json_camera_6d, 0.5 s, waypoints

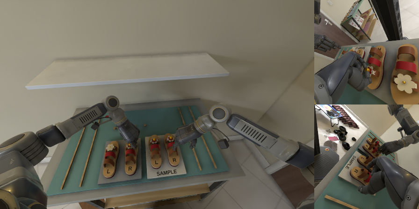R 119 200 564, 0 73 68, -99 8 -8, 43, tips 15 7 125, 15 87 125, 7 43 74, -10 40 66, -22 39 59. L -136 206 630, 0 73 68, -76 -44 47, 3, tips 18 -35 106, 18 -61 107, 6 -44 65, -10 -41 58, -22 -41 52. Base. Camera 668, 0 -73 -68
{"right": {"position": [0.119, 0.200, 0.564], "rotation": [0.116, 0.677, -0.727, -0.993, 0.081, -0.083], "gripper": 0.043, "thumb": [0.015, 0.007, 0.125], "index": [0.015, 0.087, 0.125], "middle": [0.007, 0.043, 0.074], "ring": [-0.010, 0.040, 0.066], "little": [-0.022, 0.039, 0.059]}, "left": {"position": [-0.136, 0.206, 0.630], "rotation": [-0.646, 0.520, -0.559, -0.763, -0.441, 0.472], "gripper": 0.003, "thumb": [0.018, -0.035, 0.106], "index": [0.018, -0.061, 0.107], "middle": [0.006, -0.044, 0.065], "ring": [-0.010, -0.041, 0.058], "little": [-0.022, -0.041, 0.052]}, "base": [0.000, 0.000, 0.000]}

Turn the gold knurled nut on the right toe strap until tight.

{"right": {"position": [0.119, 0.200, 0.563], "rotation": [0.116, 0.677, -0.727, -0.993, 0.082, -0.082], "gripper": 0.043, "thumb": [0.015, 0.007, 0.125], "index": [0.015, 0.086, 0.125], "middle": [0.007, 0.043, 0.074], "ring": [-0.010, 0.040, 0.066], "little": [-0.021, 0.039, 0.059]}, "left": {"position": [-0.136, 0.207, 0.629], "rotation": [-0.755, 0.446, -0.481, -0.656, -0.514, 0.552], "gripper": 0.005, "thumb": [0.018, -0.034, 0.106], "index": [0.018, -0.062, 0.107], "middle": [0.006, -0.044, 0.067], "ring": [-0.010, -0.041, 0.059], "little": [-0.022, -0.041, 0.054]}, "base": [0.000, 0.000, 0.000]}
